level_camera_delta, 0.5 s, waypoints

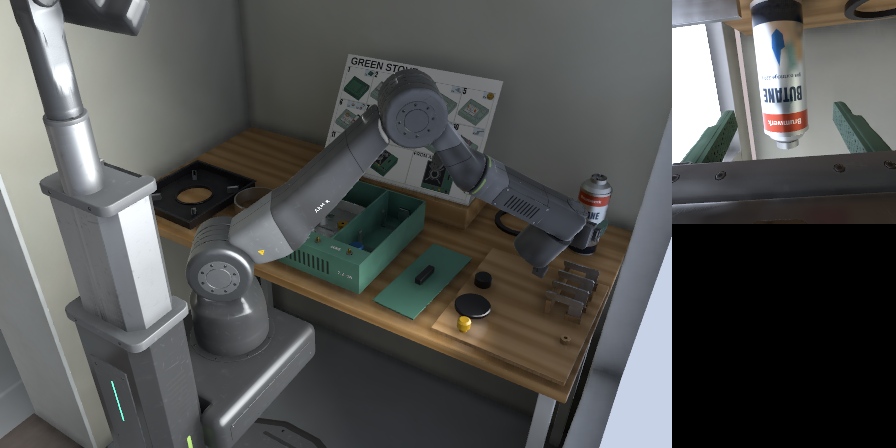R 511 702 1092, 62 24 75, -77 0 63, 96. Base. Camera 829, -1 55 84, 100 1 0

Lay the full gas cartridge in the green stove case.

R552521561501500501500
